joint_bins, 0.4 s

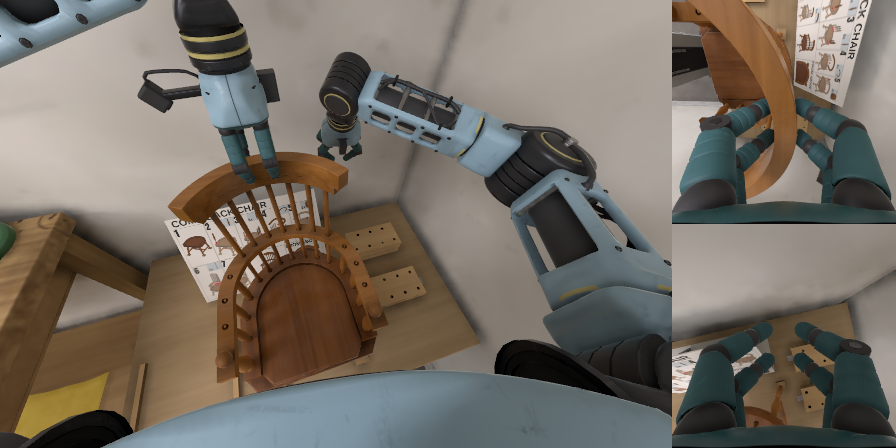R joints 85 25 -76 88 59 -89 153, 604 -84 404, 48 -3 -88, -6 -100 0, 20, tips 19 -18 131, 19 18 131, -19 18 131, -19 -18 131. L joints 117 28 -87 97 117 -103 -98, 410 67 532, -2 0 -100, 99 16 -2, 15, tips 19 16 130, 19 -16 131, -19 -16 131, -19 16 131. Torso joints 669. Base. Head -8 54. Camera 127 -10 759, 57 -8 -81, -14 -99 0

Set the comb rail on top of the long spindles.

128 128 128 128 128 128 128 47 128 128 128 128 128 128 128 128 128 128 128 128 125 130 127 133 125 131 129 2 128 128 128 128 128 128 128 128 128 128 128 128 128 128 128 128 128 128
